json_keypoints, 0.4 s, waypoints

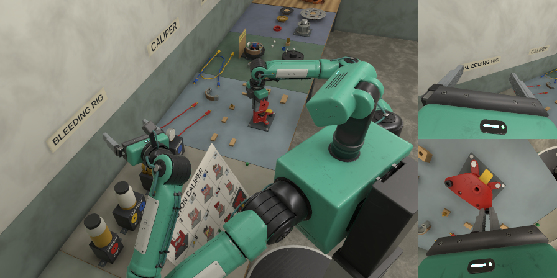R 619 -219 116, 0 1 -100, -98 18 0, 11. L 444 438 499, 99 9 -7, 7 -97 -22, 110. Base. Camera -224 613 1099, 59 -39 -71, -60 -80 -6
{"right": {"points": [618.3, -219.3, 236.2, 633.6, -221.3, 116.2, 603.5, -215.8, 116.2]}, "left": {"points": [324.6, 427.3, 507.8, 448.3, 374.3, 485.1, 439.4, 500.9, 513.3]}, "base": [0.0, 0.0, 0.000]}

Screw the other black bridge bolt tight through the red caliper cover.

{"right": {"points": [618.4, -218.9, 236.4, 640.7, -222.1, 116.4, 596.4, -214.3, 116.4]}, "left": {"points": [324.5, 427.4, 507.7, 448.2, 374.4, 485.0, 439.3, 501.0, 513.3]}, "base": [0.0, 0.1, 0.000]}
